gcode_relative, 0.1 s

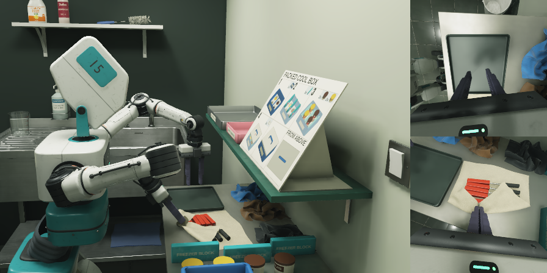R 403 -35 37, 56 12 -82, 21 -98 0, 2. L 485 215 87, 0 0 -100, 99 17 0, 44. Base. Camera 280 -1344 673, 15 96 -24, 99 -15 1

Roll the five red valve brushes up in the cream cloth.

T1 G91 G1 X-3.4 Y-0.7 Z-0.1 A-0.2 B1.3 C0.0 S0.4
